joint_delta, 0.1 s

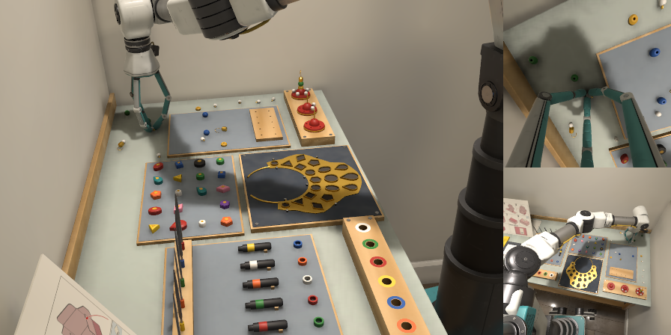R joints -51 57 -123 55 106 78 -23, -503 -653 13, 0 0 -100, 87 49 0, 7, tips 0 -9 200, 9 5 200, -9 5 200. Torso joints 433. Base. Camera 787 -716 658, -83 21 -53, 27 96 -4

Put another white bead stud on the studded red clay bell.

R509542489575466516512493t500500500i494499498m507500498 B500500500
